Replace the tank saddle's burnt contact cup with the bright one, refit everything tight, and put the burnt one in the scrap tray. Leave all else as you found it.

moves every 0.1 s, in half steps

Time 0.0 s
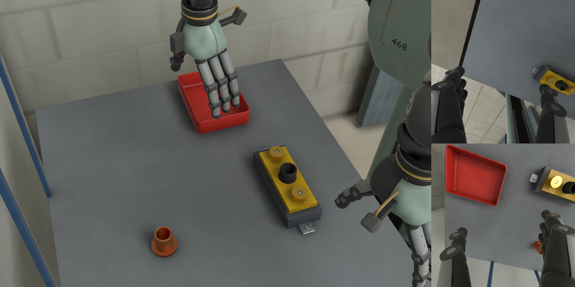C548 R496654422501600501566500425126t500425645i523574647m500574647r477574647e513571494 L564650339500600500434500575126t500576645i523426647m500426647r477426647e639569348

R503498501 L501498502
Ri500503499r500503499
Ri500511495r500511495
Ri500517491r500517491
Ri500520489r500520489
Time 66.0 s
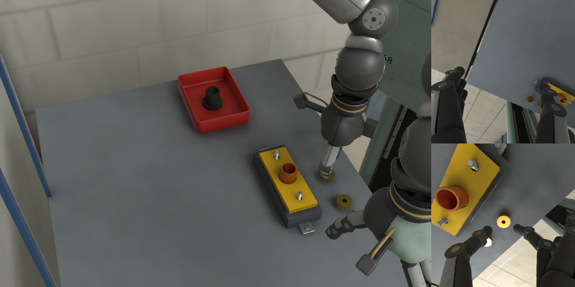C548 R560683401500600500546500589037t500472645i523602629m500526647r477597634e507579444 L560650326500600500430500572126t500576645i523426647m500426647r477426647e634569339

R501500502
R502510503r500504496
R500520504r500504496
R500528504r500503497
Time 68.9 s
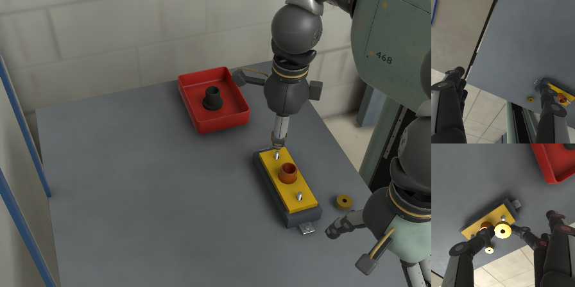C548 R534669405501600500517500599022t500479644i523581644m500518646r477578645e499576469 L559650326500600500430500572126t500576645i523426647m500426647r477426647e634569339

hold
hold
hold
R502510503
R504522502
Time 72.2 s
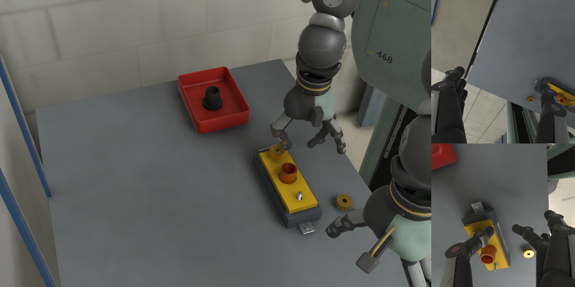C548 R546680409500600500599500515029t500476643i523578645m500524646r477577646e497581460 L560650327500600500430500572126t500576645i523426647m500426647r477426647e634568339

R494500450
R475500461t500501500
R464500477t500497502
R463500503t500495502
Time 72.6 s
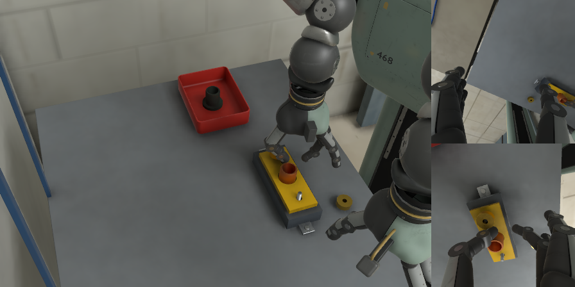C548 R541680401500600500599500516024t500482642i523578645m500524646r477577646e498582457 L560650326500600500430500572126t500576645i523426647m500426647r477426647e634569339

R467500526t500492503
R484500549t500491503
R502502566t500492502e491496536
R527502563
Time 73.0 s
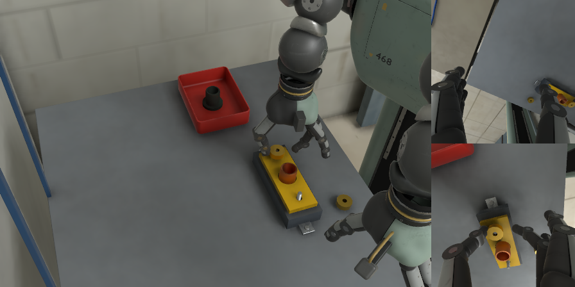C548 R538680409500600500599500516041t500465646i523578645m500524646r477577646e495582464 L559650326501600500431500572126t500576645i523426647m500426647r477426647e634568339

R544500539t500507499
R544500504t500510499
R533500474t500509499
R513500458t500504499i500508496m500501500r500508496
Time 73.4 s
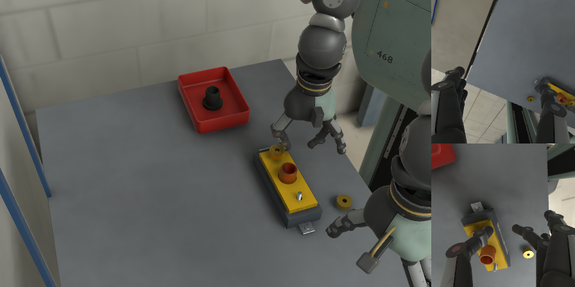C548 R546680409500600500599500515031t500475644i523578645m500524646r477577645e497581460 L560650326500600500430500572126t500576645i523426647m500426647r477426647e634569339

R492500451t500502499
R472500461t500497500
R462500478t500495501
R461500504t500493502e490502522
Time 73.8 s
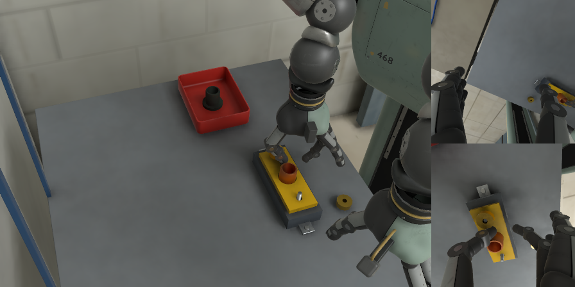C548 R541680401500600500599500516028t500479643i523585641m500524646r477585642e498582456 L560650326500600500430500572126t500576645i523426647m500426647r477426647e634569339

R467500526t500492502e488500535
R484500549t500492502
R504502562t500495501
R527500554t500502500
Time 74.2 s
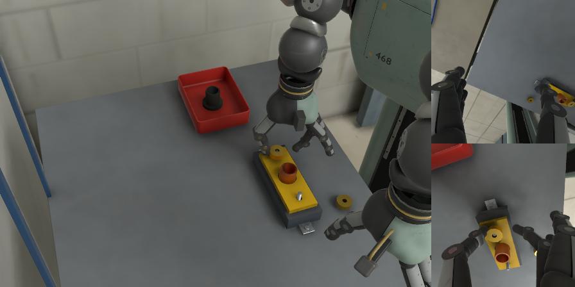C548 R538681410500600500599500516043t500464646i523585641m500524646r477585642e495582464 L559650326501600500431500572126t500576645i523426647m500426647r477426647e634569339

R542500533t500508499
R543500503t500510499
R534500475t500510499
R513498458t500508499
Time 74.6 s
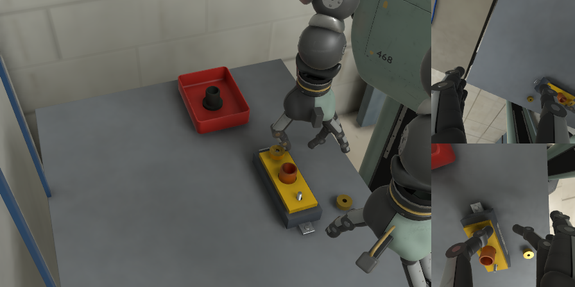C548 R546681409500600500599500515032t500475644i523585641m500524646r477585642e497581460 L560650327500600500430500572126t500576645i523426647m500426647r477426647e634569339

R494498450
R474500460e505500488
R461500477t500496501
R460500503t500494501
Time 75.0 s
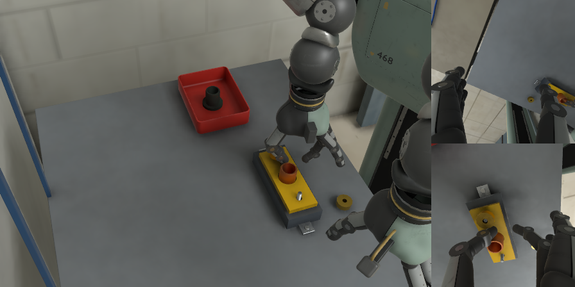C548 R541681401500600500599500516026t500480643i523585641m500524646r477585642e498581457 L560650326500600500430500572126t500576645i523426647m500426647r477426647e634569339

R467500524t500492501
R480500525t500492501
Rt500494501
hold
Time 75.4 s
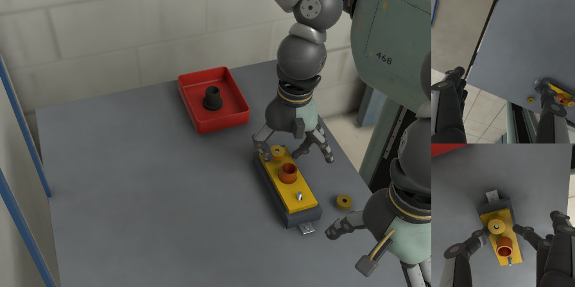C548 R537681404500600500599500516036t500471645i523585641m500524646r477585642e496582461 L559650326500600500430500572126t500576645i523426647m500426647r477426647e634569339

hold
Rt500503500
R503500512
R508500534t500505499
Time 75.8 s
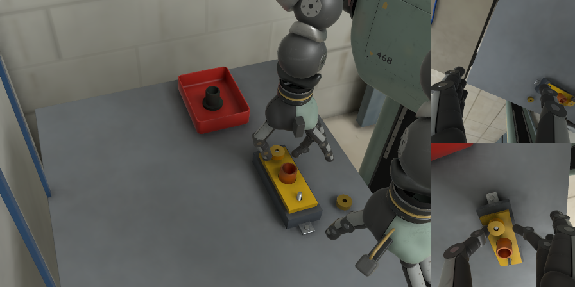C548 R537681405500600500599500516039t500467646i523585641m500524646r477585642e496582462 L559650326500600500430500572126t500576645i523426647m500426647r477426647e634569339

R517500548t500506499
R533500545t500510498
R545500525t500513498
R543498494t500513498
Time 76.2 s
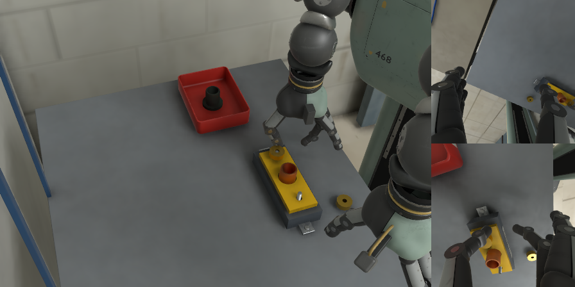C548 R544681412500600500599500515034t500473645i523585641m500524646r477585642e496582464 L559650327500600500431500572126t500576645i523426647m500426647r477426647e634569339

R529500469t500510498
R507500457t500501500i500508495m500501500r500508495e517496465
R486500457t500497501i500510494r500510494
R469498467t500493501i500510493r500510493
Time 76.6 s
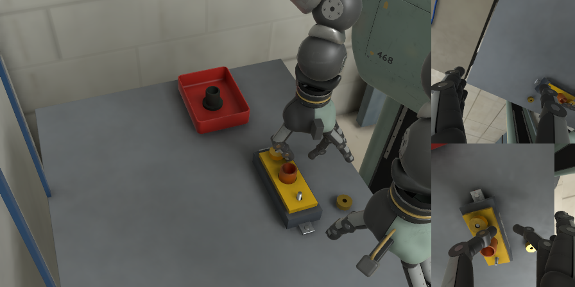C548 R545681404500600500599500516028t500480643i523591638m500525646r477591638e499581456 L560650326500600500430500572126t500576645i523426647m500426647r477426647e634569339

R460500486t500492502i500506496
R460500512t500490502
R473500532t500490502
R492500553r500501499
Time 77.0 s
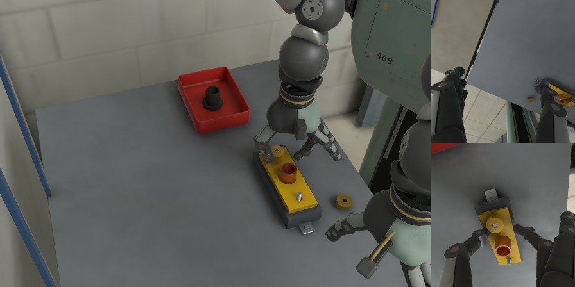C548 R537681404500600500599500516040t500468645i523597634m500525646r477596634e496582460 L559650326500600500430500572126t500576645i523426647m500426647r477426647e634569339

R514500559
R533500548t500503500
R542500524t500508499e511490491
R541498495t500510499
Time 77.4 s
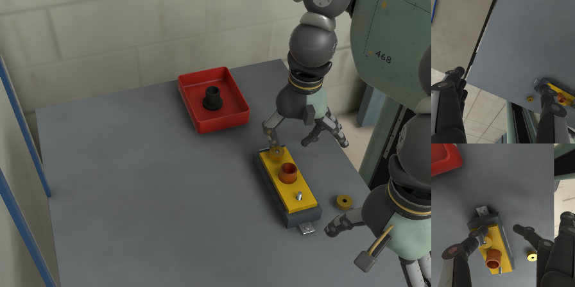C548 R543681412500600500599500515043t500465646i523597634m500525646r477596634e496581463 L559650327500600500431500572126t500576645i523426647m500426647r477426647e634569339

R530494468t500511498
R515486443t500509498
R492486438
R463492461r500501500
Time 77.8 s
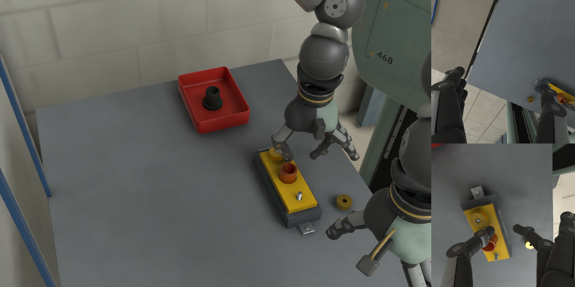C548 R545679402500600500599500515032t500476644i523597634m500525646r477596634e500580456 L560650326500600500430500572126t500576645i523426647m500426647r477426647e634569339

R448498494t500498501i500503498r500503498
R449508527t500497501i500504496r500504497
R462512538498482501500i500504496r500504497
R483508526501440502500t500498501i500503497e494498522
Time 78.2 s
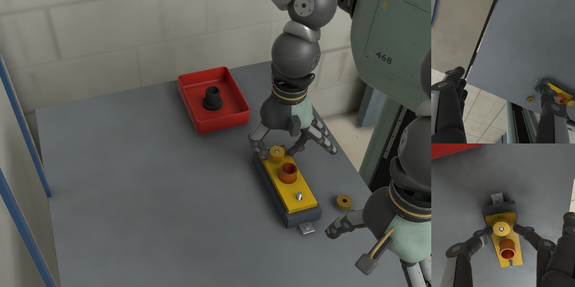C548 R534681406500600500596500527034t500473645i523600631m500525646r477601630e495583463 L559650327500600500430500572126t500576645i523426647m500426647r477426647e634569339

R495500507501406502500e506488506
R503498501501394502500e507488500
R503498501501392502500t500503500i500501499m500498501r500501498
R501500502501392502500t500505500m500496501
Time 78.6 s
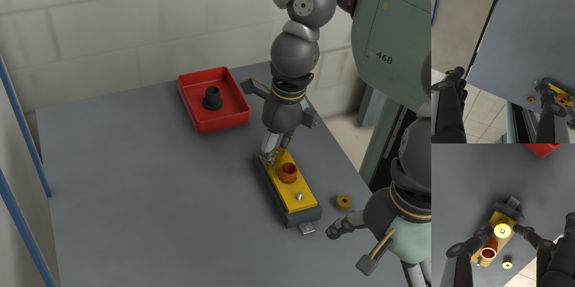C548 R534681406500600500548500588034t500474645i523602629m500525647r477600631e497580464 L560650326500600500430500572126t500576645i523426647m500426647r477426647e634569339

R501498502500408500500t500505500e507490500
R501498502500450500500t500502500m500498500
Rt500507498i500499501m500490497r500503497
Rt500515495i500497503m500478491r500501500
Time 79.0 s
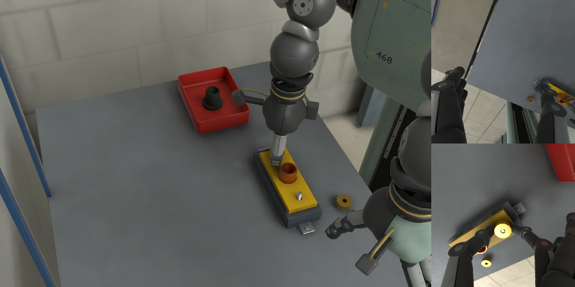C548 R534681406500600500517500598028t500476645i523602629m500521647r477598633e498579464 L559650326500600500430500572126t500576645i523426647m500426647r477426647e634569339

Rt500521491i500494505m500470485r500497502
R503498501500514500500t500519492i500494505m500472487r500495504
R504498502500552500500t500520492i500494505r500494505
R504498502497584499500i500494505m500472488r500493505
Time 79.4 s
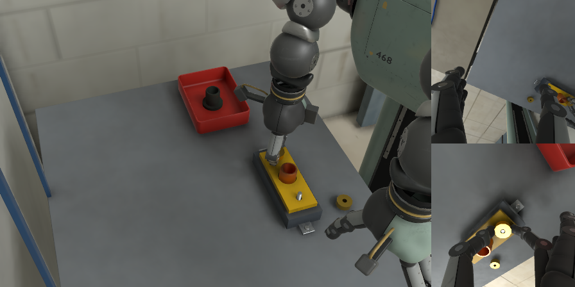C548 R534681406500600500542500591024t500478644i523596635m500519646r477593637e497580464 L559650326500600500430500572126t500576645i523426647m500426647r477426647e634569339

R504498502497596499500i500493505m500472487e494508501
R504498502499598498500i500493504
R503498501500596500500i500493504m500472488r500496502
R503498501500582500500t500512496i500498501m500483494r500498501
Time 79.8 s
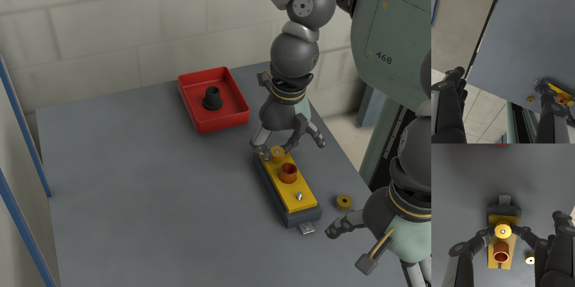C548 R534681406500600500591500541024t500478644i523587640m500519646r477587641e496582464 L559650326500600500430500572126t500576645i523426647m500426647r477426647e634569339

R503496501500544500500t500502499i500503498m500497499r500501500
Rt500499500i500505497m500500499
Ri500504498m500501500r500502499
Rt500500499
Rt500500499
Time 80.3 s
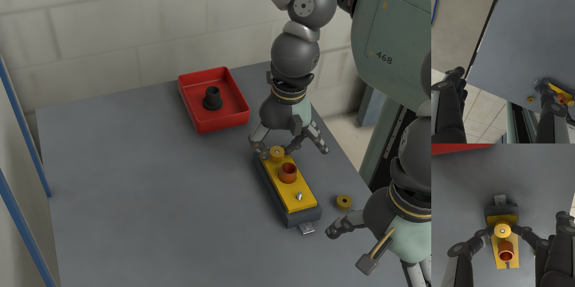C548 R534681406500600500595500530029t500475644i523592638m500522646r477589640e495582463 L559650326500600500430500572126t500576645i523426647m500426647r477426647e634569339

Rt500497500m500503500
Rt500496500m500504500
Rt500496500
Rt500498500i500503497r500504497
R502494503i500507495m500502500r500508494
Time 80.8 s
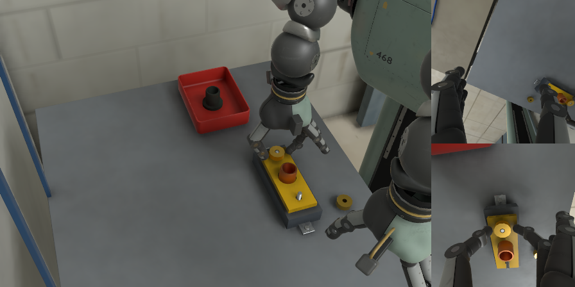C548 R534681406500600500595500530036t500472644i523592638m500525646r477590639e495582463 L559650326500600500430500572126t500576645i523426647m500426647r477426647e634569339

R502482503i500508493r500508494e505488509
R503468501500498500500i500507494r500509493e509482511
R515458494500488500500i500504497r500507494e515478503
R531458482500478500500i500502498e524476486
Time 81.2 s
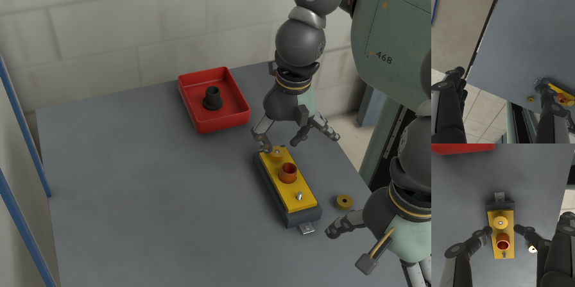C548 R536674405500600500593500536037t500472644i523599633m500526646r477601631e498579465 L559650326501600500430500572126t500576645i523426647m500426647r477426647e634569339

R556480465500472500500i500504496e532480451
R577506453500472500500i500503497r500503497e538492422
R583518447500472500500e544498412
R580520451500472500500e547502417
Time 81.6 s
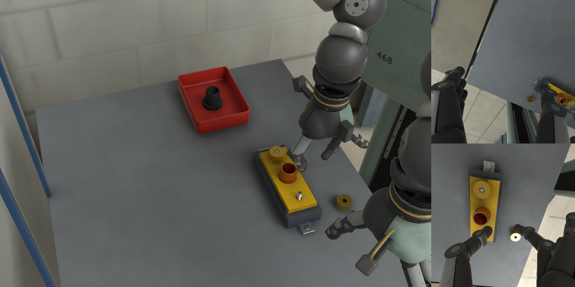C548 R552675394500600501583500555037t500472644i523602629m500526646r477600632e506576450 L560650326500600500430500572126t500576645i523426647m500426647r477426647e634569339

R572516456499472498500
R560516465499472498500
R545522474498472501500
R533526481498472501500
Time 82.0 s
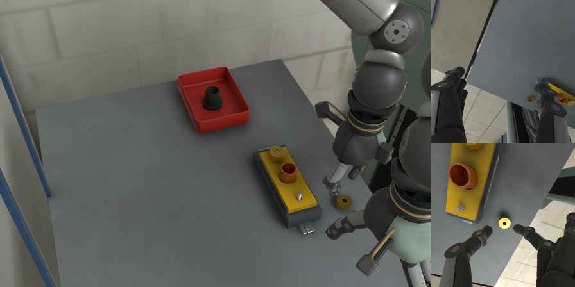C548 R564680386499600500570500572037t500472644i523602629m500526646r477600632e515577436 L560650326500600500430500572126t500576645i523426647m500426647r477426647e634568339

R519524489499472498500
R507518496499474498500
R502510503500484500500
R500502504
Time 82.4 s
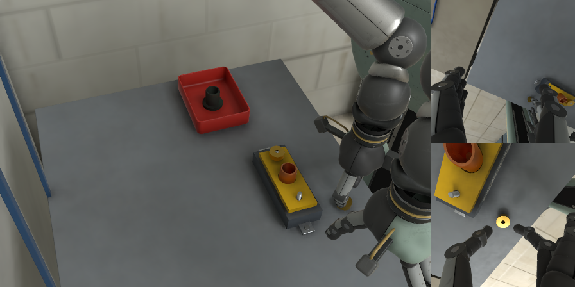C548 R566683384500600501558500582037t500472644i523602629m500526646r477600632e517579432 L559650326500600500430500572126t500576645i523426647m500426647r477426647e634568339

hold
hold
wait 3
R498498501
hold
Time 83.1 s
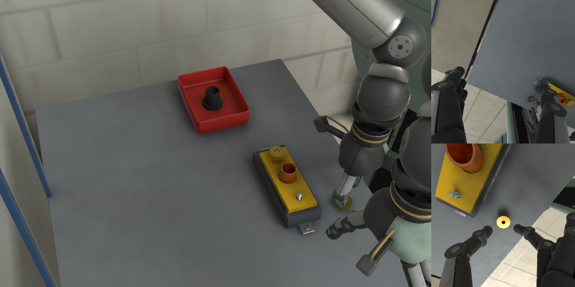C548 R566683384500600500558500581037t500472644i523602629m500526646r477600632e517579432 L560650326500600500430500572126t500576645i523426647m500426647r477426647e634569339

hold
R500500504
R500510504
R502520503
R502528503
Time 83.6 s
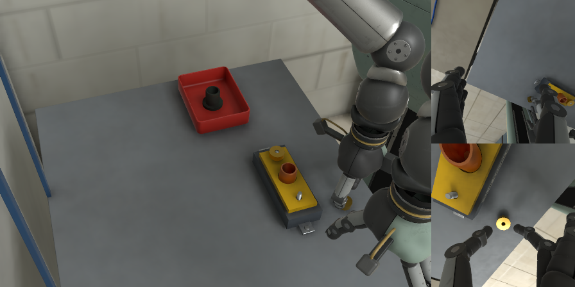C548 R565685384500600500558500581037t500472644i523602629m500526646r477600632e517580431 L560650326500600500430500572126t500576645i523426647m500426647r477426647e634569339

R500530504e500514488
R500524504
R499516503t500501500m500499500r500503497
R499508503t500504500m500496500
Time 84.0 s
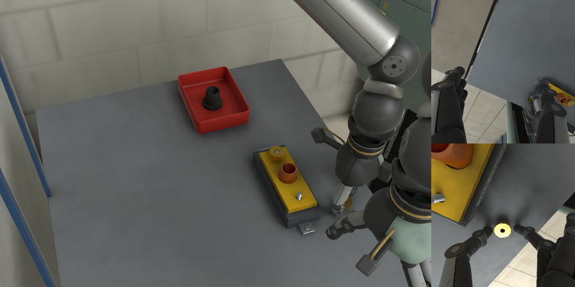C548 R566691385500600501558500581037t500472644i523602629m500526646r477600632e517583429 L560650326500600500430500572126t500576645i523426647m500426647r477426647e634569339

R501502502
Rt500504500m500496500
Rt500504500m500496500
Rt500504500m500496500
Rt500504500m500496500
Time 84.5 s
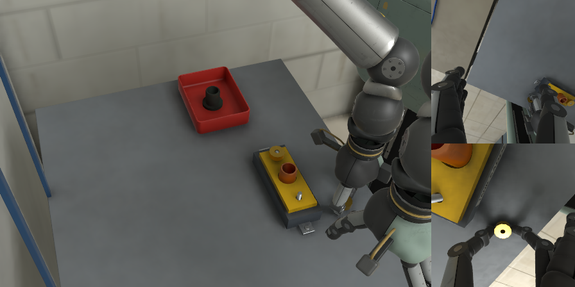C548 R566691385500600500558500581027t500477644i523602629m500521646r477599632e517583429 L560650326500600500430500572126t500576645i523426647m500426647r477426647e634569339

R499496503t500502500m500496499r500503497
R499486503498496501500t500507498i500496504m500487496r500501499
R497472502498492501500t500513495i500494505m500479491r500498502
R487456501500486500500t500515494m500478490r500495504
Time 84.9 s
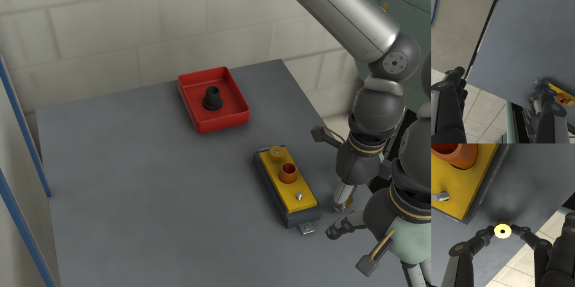C548 R565689385500600500556500583023t500478645i523600631m500519646r477598634e517581431 L560650326500600500430500572126t500576645i523426647m500426647r477426647e634569339

R474446499500480500500t500516494i500494505m500478491r500494505
R455446494500478500500i500494505r500494504
R439450491500478500500i500493505r500495503
R438458492500480500500i500493505r500497502e489476541
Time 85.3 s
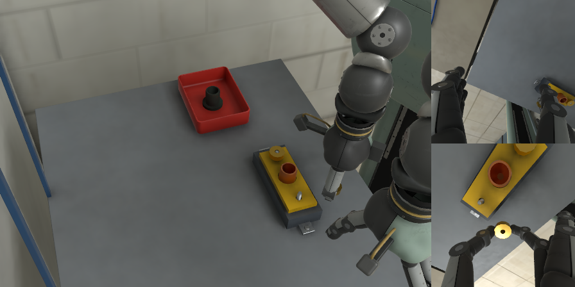C548 R556677383500600500542500591022t500479644i523593637m500519646r477589640e514575439 L560650326500600500430500572126t500576645i523426647m500426647r477426647e634569339

R445464493500480500500
R455470494500478500500i500495503
R463476496500478500500
R471482498501480502500
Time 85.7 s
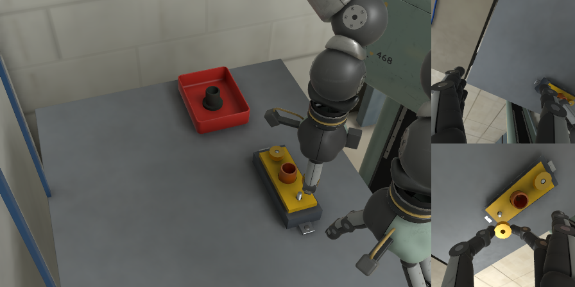C548 R545671382501600500526500596022t500479644i523587641m500519646r477587642e513572446 L560650326500600500430500572126t500576645i523426647m500426647r477426647e634569339

R481486499499482503500i500497501r500502499
R491492501498488501500
Ri500497501
Ri500496502
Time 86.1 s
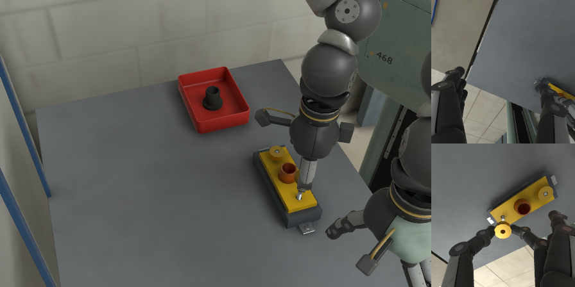C548 R543669381500600500517500598022t500479644i523583643m500519646r477588641e513571448 L560650326500600500430500572126t500576645i523426647m500426647r477426647e634569339

Ri500495502
hold
hold
R502510503
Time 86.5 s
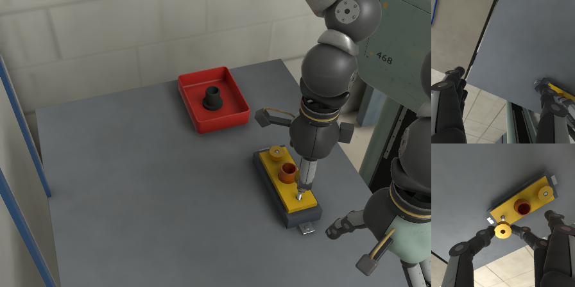C548 R543670381500600500518500598022t500479644i523578645m500519646r477588640e513571447 L560650326500600500430500572126t500576645i523426647m500426647r477426647e634569339

R502522503
R501530502
R503530501
R503524501
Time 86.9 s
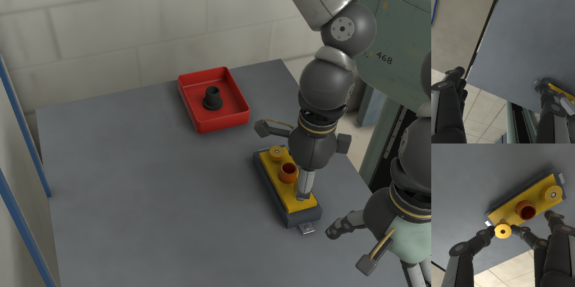C548 R543676381500600500518500598022t500479644i523578645m500519646r477588640e512574445 L559650326500600500430500572126t500576645i523426647m500426647r477426647e634569339

R502514503
R499510503
R499508503
R501504502
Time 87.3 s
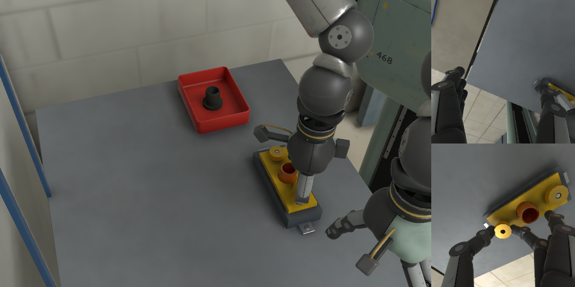C548 R543679381500600500518500598022t500479644i523578645m500519646r477588640e511575444 L560650326500600500430500572126t500576645i523426647m500426647r477426647e634569339

hold
hold
hold
R499506503t500521491m500469485
R499512503500508500500t500523490m500467483
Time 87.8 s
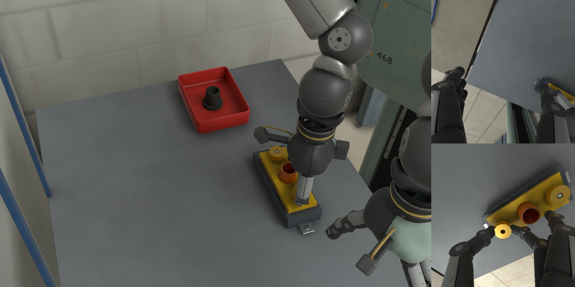C548 R543680381500600500518500598021t500479644i523578645m500518646r477588640e511576443 L560650326500600500430500572126t500576645i523426647m500426647r477426647e634569339

R501508502500546500500e495510491
R501500502500586500500m500468484e492514493
R501500502499606498500
R501500502499610498500t500517493m500475489
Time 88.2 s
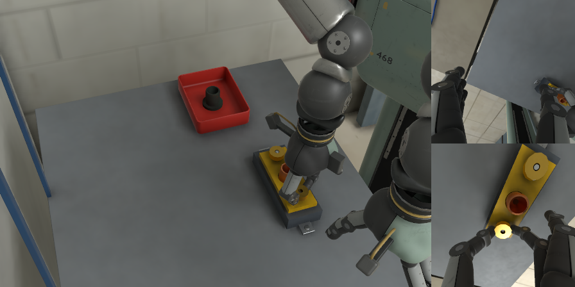C548 R543680381500600500573500568021t500479644i523578645m500518646r477588640e509579442 L560650326500600500430500572126t500576645i523426647m500426647r477426647e634569339

R501498502500608500500t500506498m500491497e487520494
R502498503500604500500t500499500m500500501
R502498503500562500500m500501500
R506498503500520500500
